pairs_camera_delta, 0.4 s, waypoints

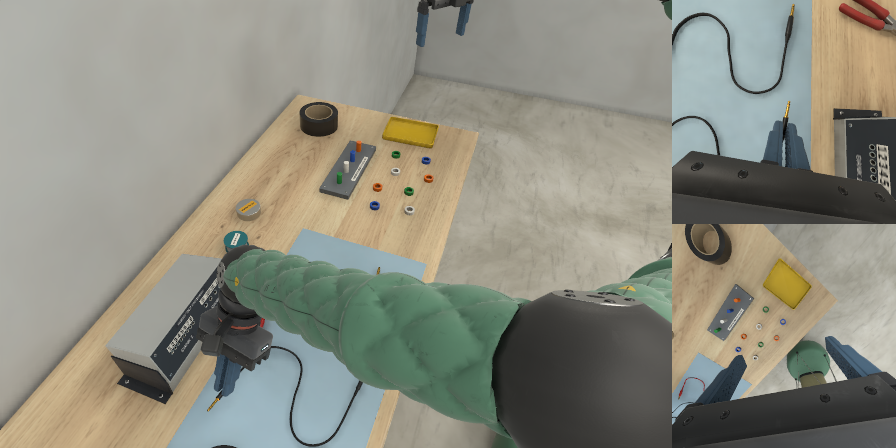R 244 -440 1097, -1 71 70, 85 -36 38, 110. L -182 263 772, -25 91 34, -86 -37 36, 6. Camera 795, 1 -71 -70

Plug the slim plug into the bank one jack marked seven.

R: position x=-1 y=+0 z=+0 rotation rx=+0.0 ry=+0.0 rz=+0.1 | L: position x=+1 y=-42 z=-10 rotation rx=+3.4 ry=+20.5 rz=+15.4 grip=-6
